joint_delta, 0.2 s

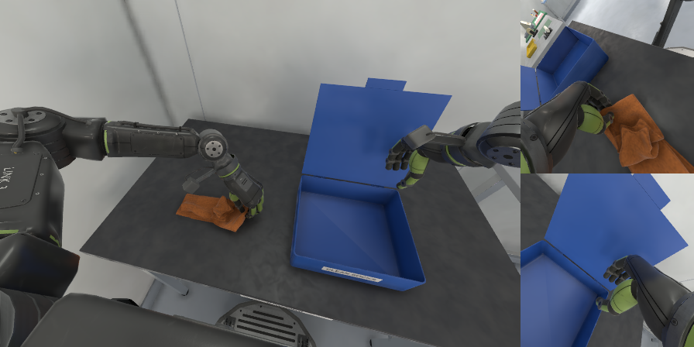R joints 92 66 -79 125 68 -78 55, 450 -237 1001, 0 -1 -100, 99 10 0, 42, tips 15 18 124, 21 75 125, 4 75 125, -13 76 122, -28 77 109. L joints 92 47 -108 110 110 -53 -55, 376 121 842, 4 11 -99, 30 95 12, 3, tips 17 -43 121, 21 -60 125, 4 -60 124, -13 -58 122, -28 -60 109. Torso joints 376. Base. Head 11 49. Camera 99 16 1342, 64 13 -75, 20 -98 0

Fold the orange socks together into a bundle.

R502499501500502498500501t500500500i500500500m500500500r500500500l500500500 L521464500502505506539497t501483493i499514495m500506498r500502500l500502500 T498 B500500500 E499500
